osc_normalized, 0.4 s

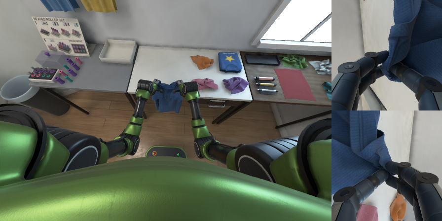R 649 -69 882, 83 30 -46, 43 16 89, 0, tips 0 -7 146, 12 7 148, -12 4 147. L 649 90 881, 83 -31 -46, -43 16 -89, 0, tips 0 9 146, 12 -4 148, -12 -5 147. Base. Head 3 66. Camera 93 3 1600, 41 2 -91, 5 -100 0

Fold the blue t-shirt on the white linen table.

[0.230, 0.003, -0.001, 0.000, -0.010, 0.000, 1.00, 0.000, 0.000, 0.000, 0.000, 0.000, 0.000, 0.000, 0.000, 0.000, 0.232, 0.001, 0.000, 0.001, -0.013, 0.007, 1.00, 0.000, 0.000, 0.000, 0.000, 0.000, 0.000, 0.000, 0.000, 0.000, 0.000, 0.000, 0.000, 0.000, 0.000]
